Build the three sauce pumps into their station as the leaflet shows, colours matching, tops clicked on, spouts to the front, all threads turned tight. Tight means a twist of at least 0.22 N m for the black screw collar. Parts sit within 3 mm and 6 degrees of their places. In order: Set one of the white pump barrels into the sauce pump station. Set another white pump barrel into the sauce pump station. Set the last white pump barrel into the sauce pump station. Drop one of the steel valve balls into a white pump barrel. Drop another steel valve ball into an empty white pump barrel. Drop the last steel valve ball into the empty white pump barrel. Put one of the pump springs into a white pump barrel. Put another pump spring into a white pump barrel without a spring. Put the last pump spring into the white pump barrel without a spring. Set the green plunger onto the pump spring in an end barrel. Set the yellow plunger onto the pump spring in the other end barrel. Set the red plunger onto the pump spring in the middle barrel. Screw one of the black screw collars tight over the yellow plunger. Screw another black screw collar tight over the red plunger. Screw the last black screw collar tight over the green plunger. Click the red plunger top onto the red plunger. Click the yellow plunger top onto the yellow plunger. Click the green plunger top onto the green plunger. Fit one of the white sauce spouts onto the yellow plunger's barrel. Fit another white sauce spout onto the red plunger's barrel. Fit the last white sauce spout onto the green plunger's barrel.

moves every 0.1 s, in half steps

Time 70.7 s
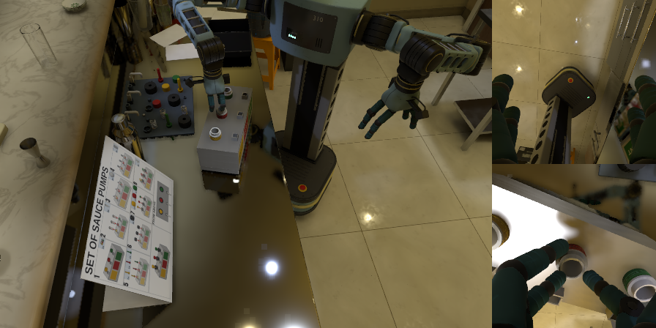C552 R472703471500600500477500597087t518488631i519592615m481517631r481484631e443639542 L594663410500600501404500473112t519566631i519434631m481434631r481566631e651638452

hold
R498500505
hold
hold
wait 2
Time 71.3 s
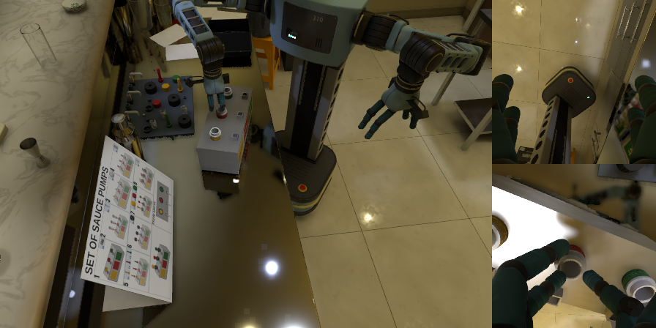C552 R472703472500600500477500597087t518489631i519592615m481517631r481484631e443639543 L594663410500600501404500473112t519566631i519434631m481434631r481566631e651638452

R490484506500506500500
R473470513500514500500
R442470528500530500500
R413482540500546500500
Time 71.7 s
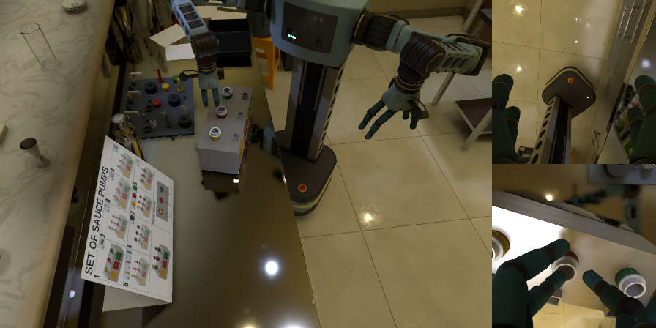C552 R465699474500600500488500599087t518489631i519592615m481517631r481484631e442638546 L594663410500600501404500473112t519566631i519434631m481434631r481566631e651638452

R393494550500558500500
R385500553500562500500e488508565
R384506554500564500500
R385508553503564501500
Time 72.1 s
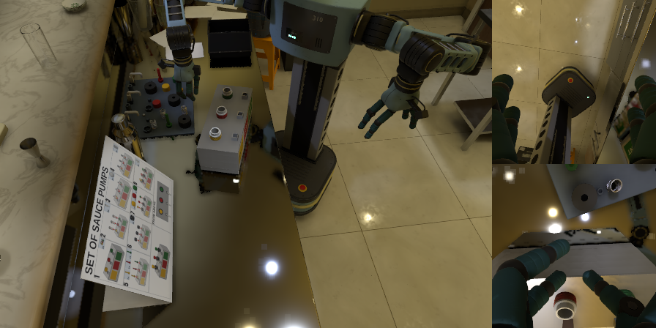C552 R445699483501600499526501597087t518489631i519592615m481517631r481484631e440640559 L594663410500600501404500473112t519566631i519434631m481434631r481566631e651638452

R385512553503566501500
R385514553503566501500
R385518553501566502500
R385522553501566502500
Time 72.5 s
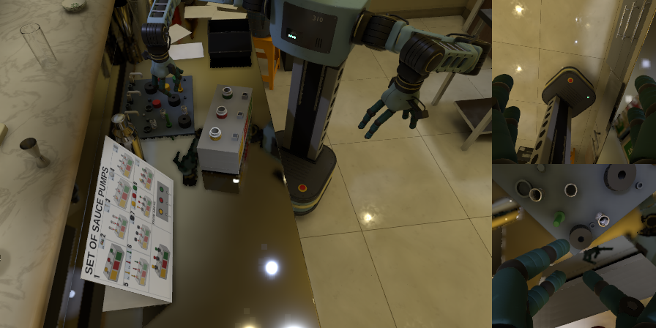C552 R425702492501600500561499579087t518489631i519592615m481517631r481484631e439643567 L594663410500600501404500473112t519566631i519434631m481434631r481566631e651638452

R387526552501566502500
R389532551501566502500e499508509
R392540548501564502500
R396548546501562502500
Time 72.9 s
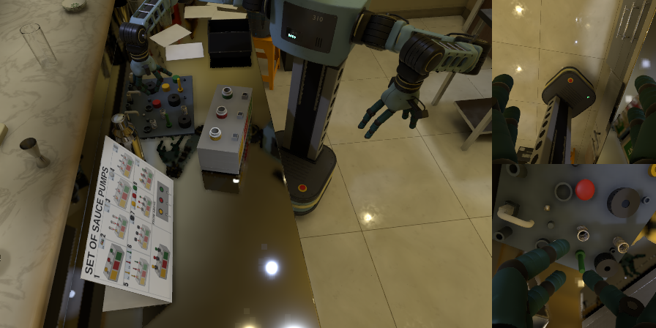C552 R406708500502600500587499549087t518489631i519592615m481517631r481484631e439645569 L594663410500600500404500473112t519566631i519434631m481434631r481566631e651638452

R406562540502556504500
R421572534502548504500
R449570523500532504500
R474560511
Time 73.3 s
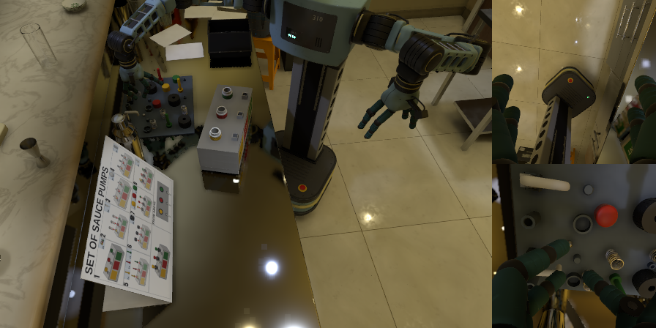C552 R393720506501600500597499525087t518489631i519592615m481517631r481484631e438649566 L594663410500600500404500473112t519566631i519434631m481434631r481566631e651638452

R493538503499506503500
hold
hold
hold
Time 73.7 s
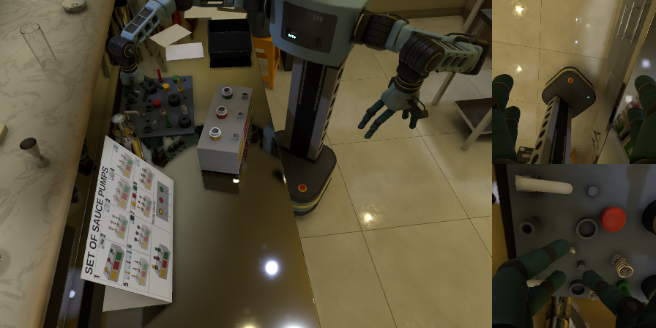C552 R392723506500600500597500523087t518489631i519592615m481517631r481484631e438651565 L594663410500600500404500473112t519566631i519434631m481434631r481566631e651638452

hold
hold
hold
R503498501
R504498500
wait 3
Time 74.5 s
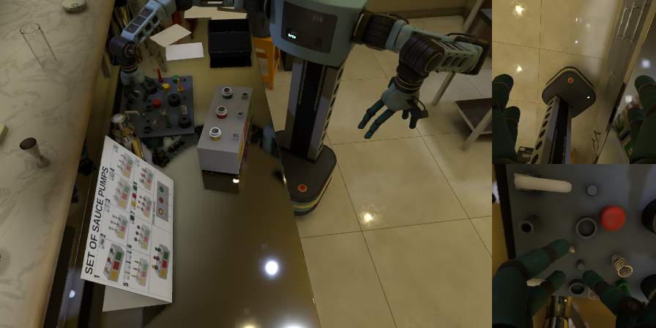C552 R393723506500600500597500523087t518489631i519592615m481517631r481484631e438650565 L594663410500600500404500473112t519566631i519434631m481434631r481566631e651638452

R499514498
R496532495
R495554493
R497568493
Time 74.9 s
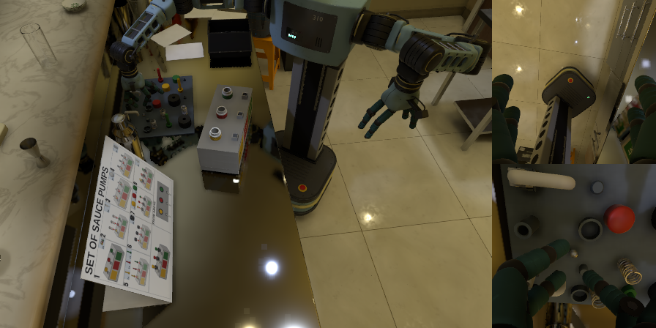C552 R392730505501600500597499523087t518489631i519592615m481517631r481484631e438652562 L594663410500600500404500473112t519566631i519434631m481434631r481566631e651638452

R498570496
R502564499
R503550501
R503534501
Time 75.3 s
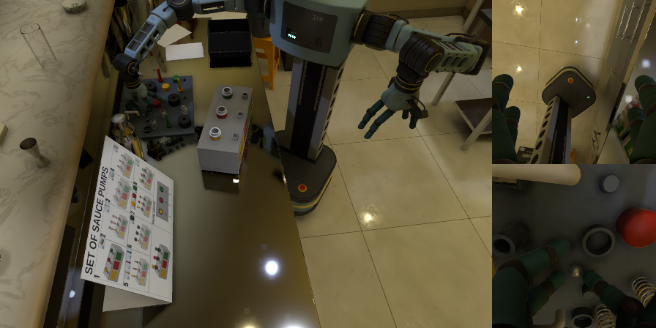C552 R392741504501600500597499523087t518489631i519592615m481517631r481484631e439657558 L594663410500600500404500473112t519566631i519434631m481434631r481566631e651638452

R501518502
hold
Rr500499500
hold
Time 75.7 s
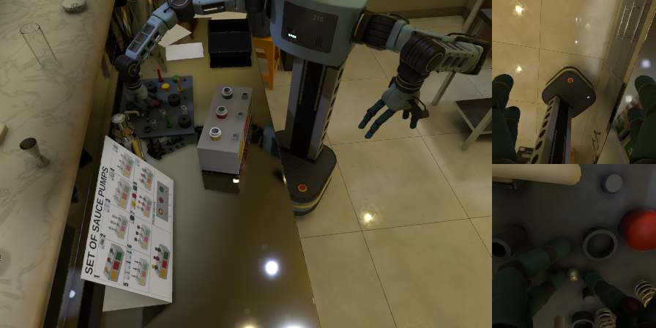C552 R392741504500600500597500523087t518489631i519592615m481517631r481484631e439658557 L594663410500600500404500473112t519566631i519434631m481434631r481566631e651638452

Rt501500500
hold
R501502502t501500501
R502498504
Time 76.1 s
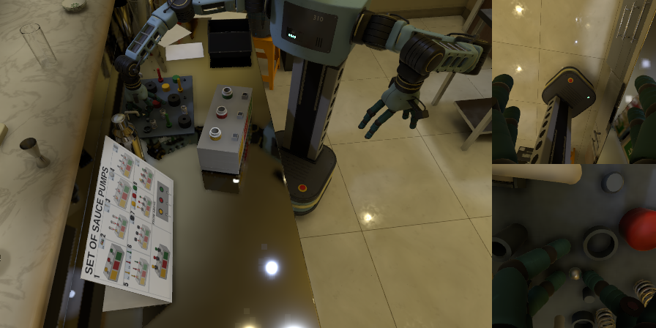C552 R391741504500600500597500523086t519489631i519592615m481517631r481483631e439658557 L594663410500600500404500473112t519566631i519434631m481434631r481566631e651638452

hold
R502498504t499499500
hold
Rt498498499
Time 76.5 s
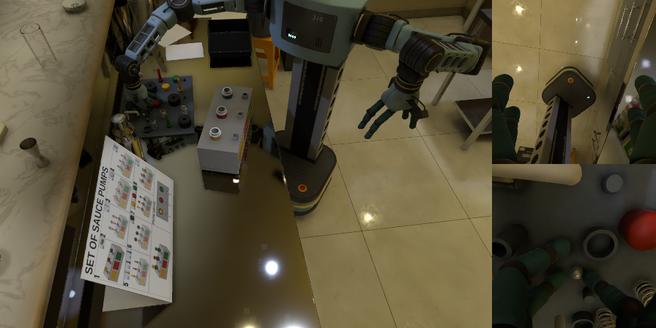C552 R391741504500600500597500523087t518489631i519592615m481517631r481483631e439658558 L594663410500600500404500473112t519566631i519434631m481434631r481566631e651638452

Rt499499499
R503498501
Rt501501500m500499500r500501500
Rm500496500r500504500
